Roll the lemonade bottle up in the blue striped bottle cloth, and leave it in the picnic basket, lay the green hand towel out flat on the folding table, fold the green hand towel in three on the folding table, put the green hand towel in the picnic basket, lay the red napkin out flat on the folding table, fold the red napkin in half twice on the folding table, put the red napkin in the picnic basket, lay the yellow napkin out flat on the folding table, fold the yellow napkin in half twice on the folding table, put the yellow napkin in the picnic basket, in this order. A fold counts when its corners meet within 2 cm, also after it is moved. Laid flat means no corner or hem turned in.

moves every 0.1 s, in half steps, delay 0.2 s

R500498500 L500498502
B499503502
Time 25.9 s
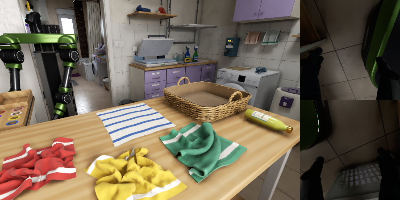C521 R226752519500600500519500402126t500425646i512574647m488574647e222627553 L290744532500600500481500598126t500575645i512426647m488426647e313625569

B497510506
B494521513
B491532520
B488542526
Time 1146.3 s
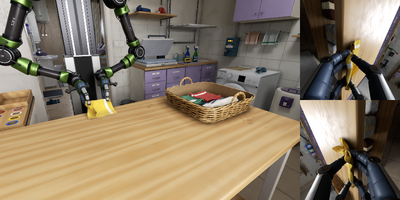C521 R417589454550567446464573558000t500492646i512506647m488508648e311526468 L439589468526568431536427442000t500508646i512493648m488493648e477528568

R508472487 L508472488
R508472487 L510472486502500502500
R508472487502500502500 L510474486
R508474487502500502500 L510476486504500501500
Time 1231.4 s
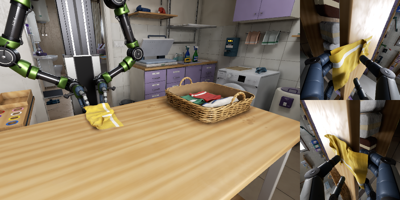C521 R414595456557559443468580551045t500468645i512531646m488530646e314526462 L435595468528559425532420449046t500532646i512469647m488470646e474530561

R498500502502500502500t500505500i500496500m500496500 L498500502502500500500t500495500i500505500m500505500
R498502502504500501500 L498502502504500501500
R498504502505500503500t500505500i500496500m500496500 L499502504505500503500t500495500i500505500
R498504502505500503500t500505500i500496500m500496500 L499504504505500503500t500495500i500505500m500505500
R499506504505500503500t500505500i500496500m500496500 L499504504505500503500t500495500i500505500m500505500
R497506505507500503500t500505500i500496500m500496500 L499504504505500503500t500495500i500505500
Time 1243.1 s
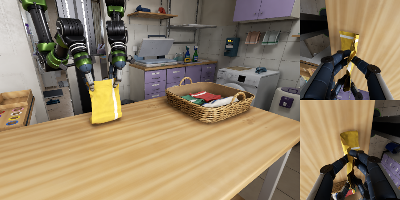C521 R441554412506596527449480583000t500495647i512507648m488506648e371533466 L462554425476597509552520417000t500506647i512495648m488495647e452532512

R511526482493500495500 L513526482493500497500
R512524484491500495500 L512526484491500495500
R510524486489500494500 L510524486491500493500
R508524488489500494500 L508524488489500494500
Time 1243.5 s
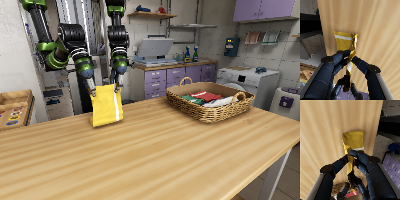C521 R443558408507597525448482584000t500495647i512507648m488506648e372533465 L465558421478597507552518416000t500506647i512495648m488495647e452532512

R506524489489500494500 L507522491488500492500
R505522491489500494500 L505522493489500494500
L503514495491500495500
R502508498495500497500 L502508498495500497500
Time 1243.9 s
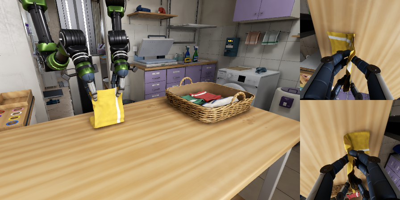C521 R445562405510598519448489584000t500495647i512507648m488506648e370533466 L466562419481598501552511416000t500506647i512495648m488495647e452532514

R500502500
hold
hold
hold
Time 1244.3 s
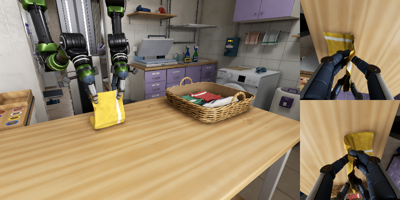C521 R445565404512598516447493585000t500495647i512507648m488506648e369534467 L467564418483599498553507415000t500506647i512495648m488495647e451533515

hold
hold
hold
R498498502 L499498504
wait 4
R499504504493500495500 L499504504493500497500
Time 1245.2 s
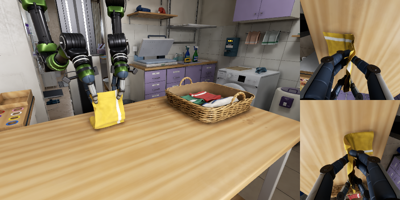C521 R445564404512598516447493585000t500495647i512507648m488506648e369534468 L467565418483599498553507415000t500506647i512495648m488495647e451533516

R497508507487500492500 L497508507487500492500
R495512509482500489500 L494512511482500489500
R492512512480500487500 L492510513480500487500
R492512513480500487500 L490512516480500487500
R490514516480500487500 L491512518480500487500
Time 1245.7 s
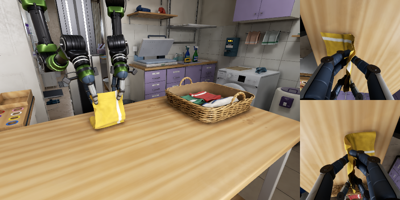C521 R445566405515598511447499585000t500495647i512507648m488506648e366535470 L467566418486599493553501415000t500506647i512495648m488495647e450534519

R489514518480500487500 L487514520480500487500
R487514520480500487500 L486514523480500489500
R484512525480500487500 L484514527480500489500
R482514527482500489500 L483514531480500489500
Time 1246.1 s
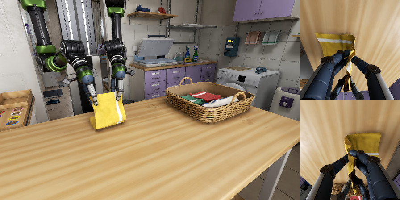C521 R444568407522598500448512584000t500495647i512507648m488506648e360536477 L465568420493598482552488416000t500506647i512495648m488495647e448536528

R483514529482500489500 L481514532480500489500
R482516527482500489500 L481516532482500489500
R482516527482500489500 L481518530482500489500
R484518527482500489500 L483518529482500489500
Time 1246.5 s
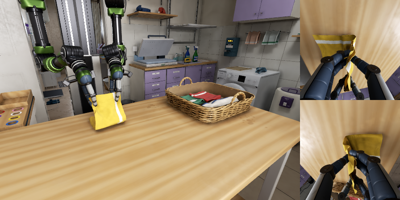C521 R442570410528595490449524583000t500495647i512507648m488506648e351537484 L463570424499596472551476418000t500506647i512495648m488495647e446537539

R484520527482500489500 L483520529482500489500
R484520525484500488500 L483520529484500488500
R484522525484500490500 L483520529484500490500
R484522525484500490500 L484520527484500490500
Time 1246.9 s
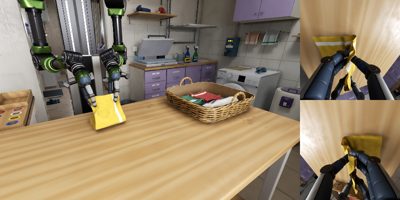C521 R440573414534592481451535580000t500495647i512507648m488506648e343536490 L460573428505593462550465421000t500506647i512494648m488495647e446536549

R486522523484500490500 L484522527484500490500
R486522523487500492500 L486522525487500492500
R487522520487500492500 L486524523487500492500
R487522520488500492500 L486524523489500494500
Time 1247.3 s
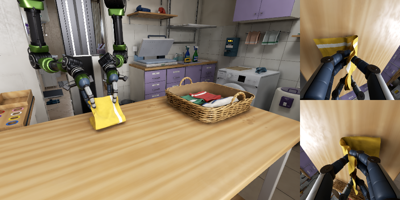C521 R437576417539588473453544576000t500495647i512507648m488506648e336535495 L458576432510589455548456424000t500506647i512494648m488495647e447536557

R487524520489500494500 L487524522489500494500
R487526520489500494500 L487524522489500494500
R489526518489500494500 L487524520489502494500
R490524516489500494500 L489524518489502494500
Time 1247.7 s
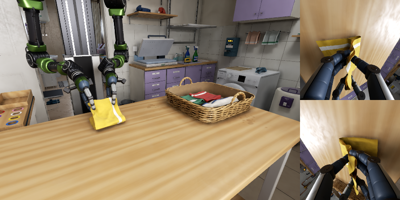C521 R436580420543584467455551573000t500495647i512507648m488506648e331533497 L456580436514585449546449427000t500506647i512494648m488495647e448534562

R494516511 L492518513
R495508507495498497500 L495510507495500497500
R497504505
hold
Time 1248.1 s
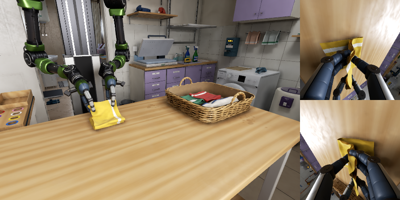C521 R434584422545581463457557570000t500495647i512507648m488506648e328532497 L454584438516581444543443430000t500506647i512494648m488495648e450534566

hold
hold
R501484496507502503500 L504484497507500503500
R503468493512502508500 L507468493512500508500
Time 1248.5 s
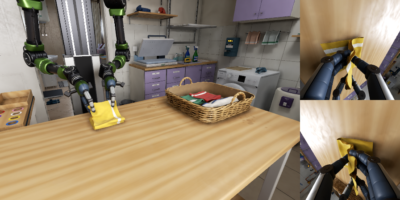C521 R434584423546580462457557569000t500495647i512507648m488506648e327532498 L454584438517581444543443431000t500506647i512494648m488495648e450534566

R506454489516502510500 L510454486516500512500
R508452487518500511500 L512450484518500511500
R510448484520498513500 L511448482520500511500
R512446484520498513500 L513446482520500511500
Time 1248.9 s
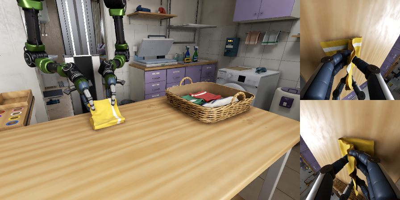C521 R434581422543583466456553572000t500495647i512507648m488506648e329533497 L455581437514584447545447428000t500506647i512494648m488495648e449534564

R511444482520498513500 L515444479520500511500
R513442482518500511500 L514442477518500511500
R514440477518500511500 L516440475518502511500
R516438475516500512500 L516438473516502512500
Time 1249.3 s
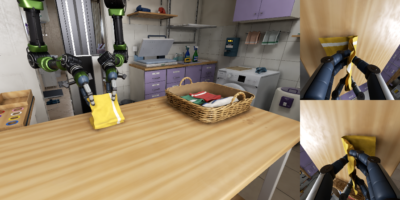C521 R436573419538589475452542577000t500495647i512507648m488506648e335534495 L457573434509590457548458423000t500506647i512494648m488495647e447535558

R518436473516498512500 L519436470516502510500
R519434470516498510500 L521434468516500510500
R521432468516500510500 L522432464516500510500
R521432466516500510500 L522432464516500510500
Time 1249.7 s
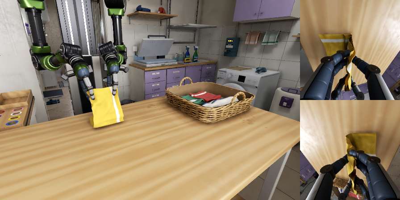C521 R438564416532593484450531581000t500495647i512507648m488506648e344536490 L459564430503594465550469419000t500506647i512494648m488495647e446537548

R520434464516500510500 L522434464516500510500
R520434464514500510500 L522436464515500508500
R521436466513500508500 L522436464513500508500
R521434466512500508500 L524434464511500506500
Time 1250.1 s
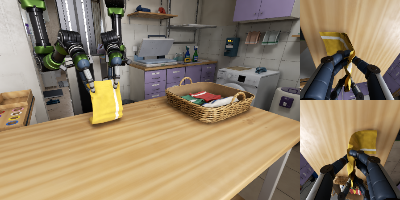C521 R442553410527596492448522583000t500495647i512507648m488506648e356537481 L463553424498596474551478417000t500506647i512494648m488495647e447536533

R523434466511500506500 L524434464511500506500
R522434464509500507500 L524436464509500507500
R522438464509500507500 L524438462509500507500
R522442464509500507500 L524442462509500507500
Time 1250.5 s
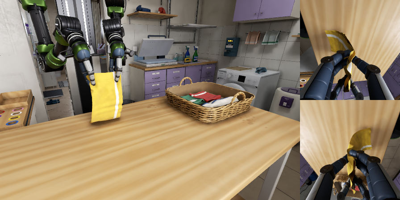C521 R445544405523597499448513584000t500495647i512507648m488506648e367535470 L467544418494598480552486416000t500506647i512495648m488495647e450534519

R522446462509500507500 L524446462509500505500
R522450462509500505500 L524448462509500505500
R524452462507500503500 L524452462507500505500
R524454462507500503500 L526454461507500503500
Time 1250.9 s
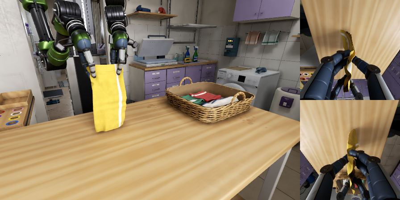C521 R449534399520598504447507585000t500495647i512507648m488506648e377530460 L470535412490598486552493415000t500506647i512495648m488495647e453529506

R524458462505500503500 L524458464505500503500
R522462464505500503500 L524462464505500503500
R521472466 L523472466
R519480468502500502500 L521482470504498501500
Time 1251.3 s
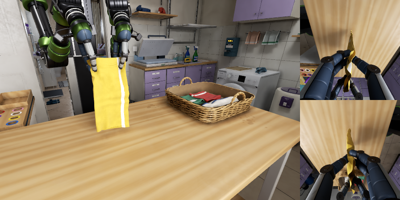C521 R453528392518598508447503585000t500495647i512507648m488506648e385525452 L474527406488599489552497415000t500506647i512495648m488495647e457524495

R517492471502500502500 L518494473
R516502475 L514500477
R511508482 L511508482500500500500
R508512487 L508512487
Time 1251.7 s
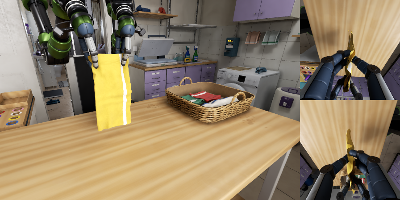C521 R456524387516598510447500585000t500495647i512507648m488506648e389521446 L478524400487599492553500415000t500506647i512495648m488495647e459519488

R505516493498500498500 L505516493498500500500
R503520495 L503520495496500499500
R500524500 L502522500
R498524502498500498500 L500524502
